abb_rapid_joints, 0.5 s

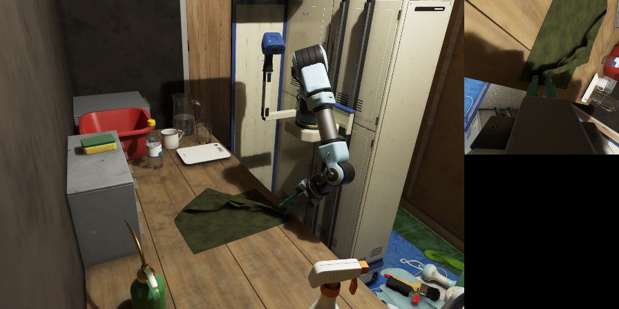R joints 45 52 24 99 -56 72 71, 511 -475 34, -55 -35 -76, -65 -39 65, 14. Torso joints 613. Camera 1288 -1018 676, -82 37 -43, 40 92 1
MoveAbsJ [45.3,52.0,23.8,99.5,-55.9,72.2,70.7], vmax, fine, tool0;
g_MoveTo 13.8;
Set_torso [612.8];

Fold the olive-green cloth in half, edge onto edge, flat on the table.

MoveAbsJ [46.0,47.9,25.0,99.1,-52.4,74.0,68.3], vmax, fine, tool0;
g_MoveTo 41.9;
